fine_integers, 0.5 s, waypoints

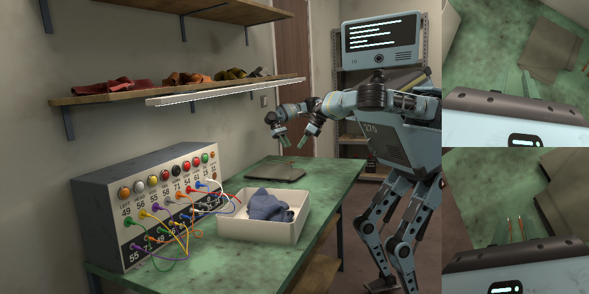R 417 -441 123, -29 49 -82, 86 51 0, 30. L 506 -34 212, 50 -29 -82, -49 -87 1, 30. Base. Camera 1134 1400 560, -16 -97 -20, -98 18 -10
41657,-44055,12344,-12772,-22490,-3983,2958,50604,-3418,21158,27601,-7285,8656,2959,0,0,0

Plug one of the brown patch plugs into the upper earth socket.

41583,-44025,12373,-12772,-22492,-3980,2958,50631,-3379,21156,27599,-7285,8656,2959,-2352,-3118,137
